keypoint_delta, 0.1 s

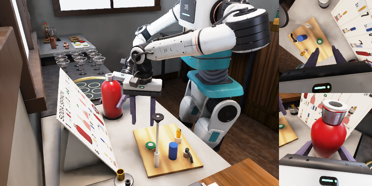R -148 479 854, -43 59 -69, -85 0 53, 93. L 6 436 639, 0 100 0, -99 0 17, 56. Base. Camera 1295, -1 45 90, 100 2 0

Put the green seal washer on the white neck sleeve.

R500499500492500505509500495 L523529477501500499501500499 B500500500
